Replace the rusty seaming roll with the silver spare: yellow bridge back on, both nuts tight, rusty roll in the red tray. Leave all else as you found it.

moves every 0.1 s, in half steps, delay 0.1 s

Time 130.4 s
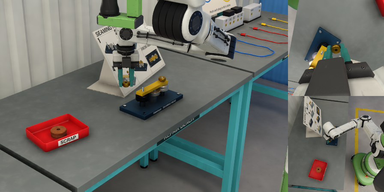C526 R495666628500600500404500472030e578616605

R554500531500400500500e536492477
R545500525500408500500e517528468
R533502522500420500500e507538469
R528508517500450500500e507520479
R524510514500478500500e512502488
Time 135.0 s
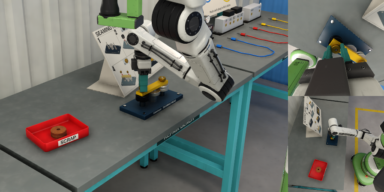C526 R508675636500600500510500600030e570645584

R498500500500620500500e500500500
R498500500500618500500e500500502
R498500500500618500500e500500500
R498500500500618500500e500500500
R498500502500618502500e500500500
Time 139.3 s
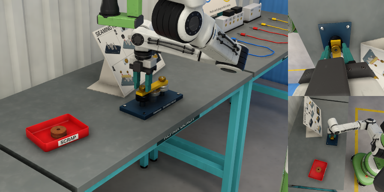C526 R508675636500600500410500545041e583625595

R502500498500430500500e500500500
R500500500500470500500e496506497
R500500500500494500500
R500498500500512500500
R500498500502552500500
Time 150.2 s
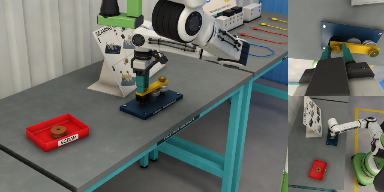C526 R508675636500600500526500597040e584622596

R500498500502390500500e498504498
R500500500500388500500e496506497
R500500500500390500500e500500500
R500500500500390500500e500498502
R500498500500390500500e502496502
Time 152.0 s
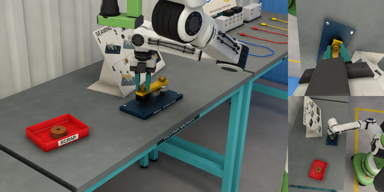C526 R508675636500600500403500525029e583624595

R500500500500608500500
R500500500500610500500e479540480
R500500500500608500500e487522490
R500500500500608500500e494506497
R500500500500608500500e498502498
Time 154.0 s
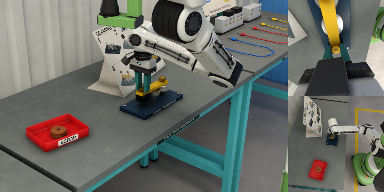C526 R508675636500600500577500436029e578636589

R500500500500538500500
R500500500500528500500
R500500500500518500500e498502500
R500500500500498500500e500500500
hold
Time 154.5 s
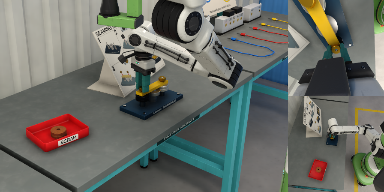C526 R508675636500600500559500419029e577636589

hold
hold
hold
R500500500500512500500e505490505
R500500500500526500500e511484508
R500500500500534500500
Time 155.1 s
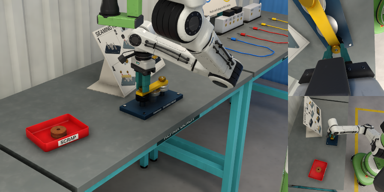C526 R508675636500600500555500416029e578635590

R500500500500532500500
R500500500500522500500
hold
hold
R500500500500502500511
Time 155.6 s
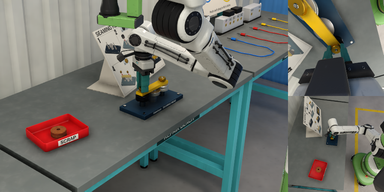C526 R508675636500600500542500409029e577636589

hold
hold
hold
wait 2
R500496500
R500486500500492500500
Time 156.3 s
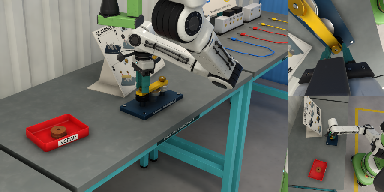C526 R508676636500600500542500409040e577636589

R502474502500482500504
R514460514500462500500
R527452531500444500500
R546464556500430500500
R561484575500422500500
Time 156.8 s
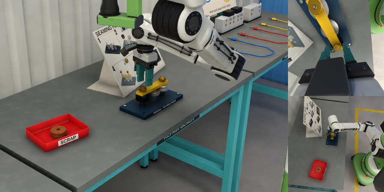C526 R512667640500600500569500427044e582626595

R564500577500424500500e523462510
R560506570500432500500e504492503
R546514556500448500500e492512499
R534524540500464500500e494510499
R519532521500482500500
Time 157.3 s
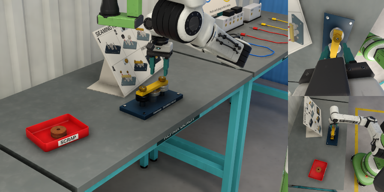C526 R527668658500600500597500478044e584622596

R509532509
R502526502
R502518500
R500510500
R500504500500500500473
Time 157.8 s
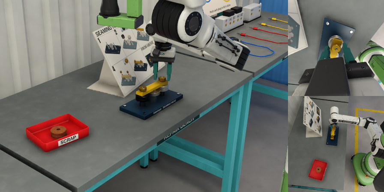C526 R528675660500600500598500483044e584624595

R500502500
R500502500
hold
hold
hold
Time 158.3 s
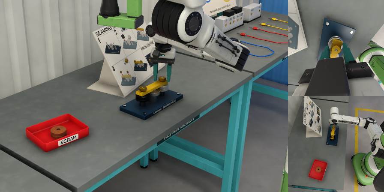C526 R528676660500600500598500483034e583624595

hold
hold
hold
R500500500502510500500
R500500500502522500500
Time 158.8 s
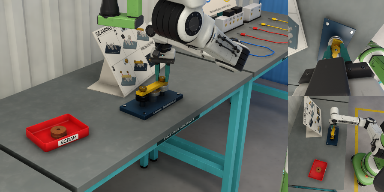C526 R528676660500600500598500482029e583624595

R500500500500528500500
R500500500500530500500
R500500500500530500500
R500500500500528500500
R500500500500518500500
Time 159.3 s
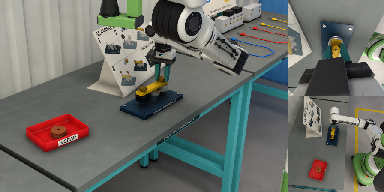C526 R528676660500600500591500458029e582627594

hold
hold
R500500500500504500517
hold
hold
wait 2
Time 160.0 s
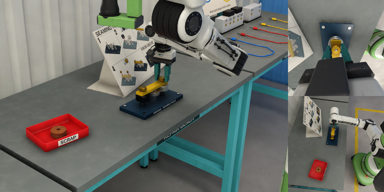C526 R528676660500600500590500456037e582627594

hold
R500496500
R500488500500494500500
R500474500500484500500
R498450498500466500500
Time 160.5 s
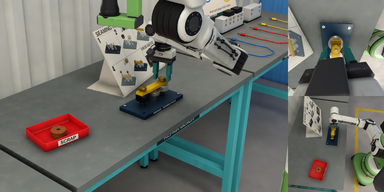C526 R528674660500600500591500458046e582627594

R497428495500452500540
R490412486500440500540
R481410477498436500540e509460518
R478420474498442500540e498482514
R479436476500452500537e496484514
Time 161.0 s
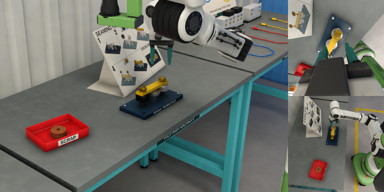C526 R526654657500600500600500505061e586616599

R487454482500466500500
R492466489498476500500
R493478493498484500500
R495486495500490500500
hold
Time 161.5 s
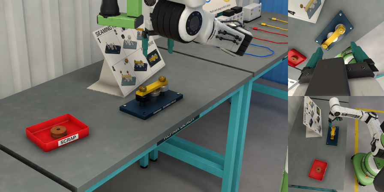C526 R522644653500600500595500531094e586612601

R500496498500498500500
hold
R500498500
hold
hold
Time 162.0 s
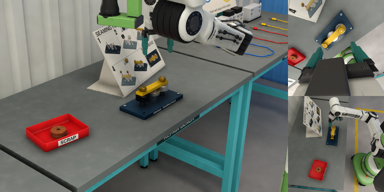C526 R522643653500600500595500532094e586611602

hold
hold
hold
hold
hold
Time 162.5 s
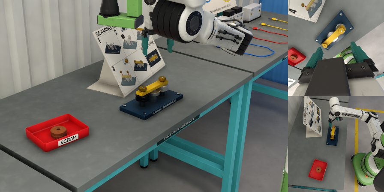C526 R522643653500600500595500532094e586611602

done
